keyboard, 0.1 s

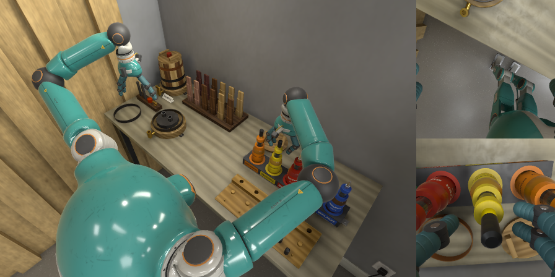R 249 713 626, -2 100 2, -71 -3 70, 54, tips 0 -36 146, 12 35 146, -12 35 146. L -307 554 788, 0 100 0, 94 0 -33, 126, tips 0 75 145, 12 -74 147, -12 -74 147. Base. Camera 1726, -4 72 69, 100 5 0

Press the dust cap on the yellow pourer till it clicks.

R> f15
